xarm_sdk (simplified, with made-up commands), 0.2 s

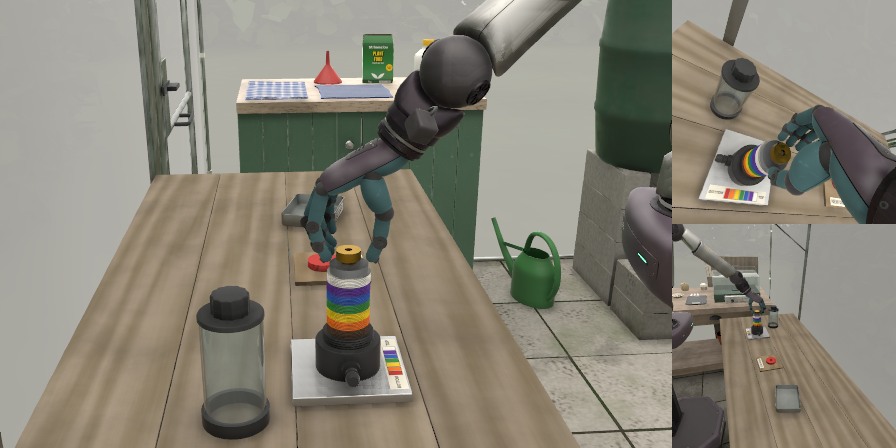R 519 204 165, -1 1 -100, 100 -5 -1, 39, tips 15 20 124, 21 74 125, 4 74 125, -13 74 122, -28 76 110. Base. Camera 424 1017 499, 13 -93 -35, -99 -13 0
arm.set_servo_cartesian([518.5, 203.9, 164.9, -179.4, -0.3, 87.4])
arm.set_gripper_position(342)
arm.move_thumb(14.6, 20.0, 123.9)
arm.move_index(21.4, 73.7, 125.1)
arm.move_middle(3.9, 73.6, 125.4)
arm.move_ring(-12.5, 73.6, 121.5)
arm.move_little(-27.7, 76.1, 109.5)
base.move(0.0, 0.0, 0.0)

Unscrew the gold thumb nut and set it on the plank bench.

arm.set_servo_cartesian([521.4, 204.5, 165.8, -179.9, 0.1, 55.5])
arm.set_gripper_position(341)
arm.move_thumb(14.8, 19.5, 124.0)
arm.move_index(21.1, 73.3, 125.1)
arm.move_middle(4.0, 73.8, 125.5)
arm.move_ring(-12.5, 73.4, 121.5)
arm.move_little(-27.6, 76.3, 109.5)
base.move(0.0, -0.1, 0.0)
